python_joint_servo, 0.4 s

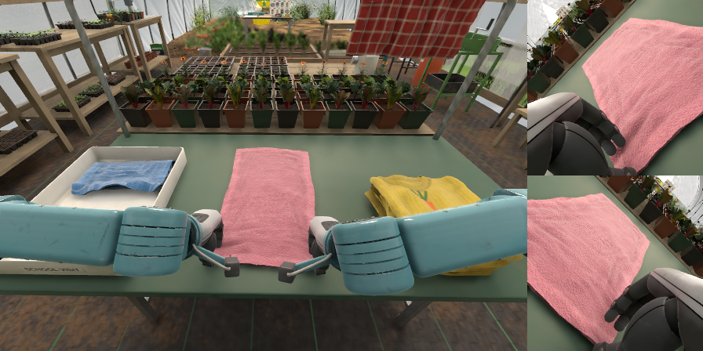R joints 95 35 -93 137 43 -99 103, 438 -105 41, -1 -1 -100, 100 -6 -1, 26, tips 15 26 124, 21 67 125, 4 67 125. L joints 91 38 -88 135 41 -94 91, 454 102 42, 0 0 -100, -100 6 0, 26, tips 15 -26 124, 21 -67 125, 4 -67 125. Torso joints 190. Base. Head 0 40. Camera 205 0 451, 77 0 -64, 0 -100 0
right.servo_j([1.652, 0.612, -1.623, 2.388, 0.759, -1.735, 1.791])
right.gripper.move(0.026)
right.move_thumb(0.015, 0.026, 0.124)
right.move_index(0.021, 0.067, 0.125)
right.move_middle(0.004, 0.067, 0.125)
left.servo_j([1.586, 0.659, -1.544, 2.352, 0.722, -1.642, 1.590])
left.gripper.move(0.026)
left.move_thumb(0.015, -0.026, 0.124)
left.move_index(0.021, -0.067, 0.125)
left.move_middle(0.004, -0.067, 0.125)
torso.move(0.190)
base.move(0.000, 0.000, 0.000)
head.move(0.000, 0.699)

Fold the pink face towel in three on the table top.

right.servo_j([1.617, 0.607, -1.656, 2.373, 0.702, -1.720, 1.801])
right.move_middle(0.004, 0.068, 0.125)
left.servo_j([1.551, 0.670, -1.573, 2.339, 0.667, -1.608, 1.580])
